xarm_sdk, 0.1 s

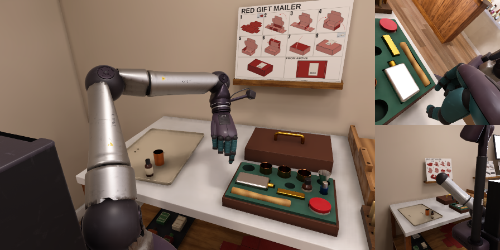R 448 -124 126, 1 0 -100, -89 -45 -1, 19, tips 15 23 125, 15 70 126, 6 43 74, -10 40 66, -21 39 59. Base. Camera -203 -313 521, 82 42 -39, 42 -90 -7
arm.set_servo_cartesian([448.5, -123.5, 126.1, -179.6, 0.1, -63.1])
arm.set_gripper_position(165)
arm.move_thumb(15.3, 22.8, 124.5)
arm.move_index(15.4, 69.6, 125.7)
arm.move_middle(6.3, 43.3, 74.2)
arm.move_ring(-9.7, 40.1, 66.1)
arm.move_little(-21.1, 38.7, 59.3)
base.move(0.0, 0.0, 0.0)

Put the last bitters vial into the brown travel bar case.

arm.set_servo_cartesian([444.0, -80.3, 130.4, -179.7, 0.1, -50.1])
arm.set_gripper_position(84)
arm.move_thumb(15.8, 27.3, 123.5)
arm.move_index(15.4, 64.4, 124.6)
arm.move_middle(6.3, 43.3, 73.2)
arm.move_ring(-10.3, 40.1, 65.1)
arm.move_little(-21.1, 39.7, 58.8)
base.move(-0.1, -0.1, 0.0)
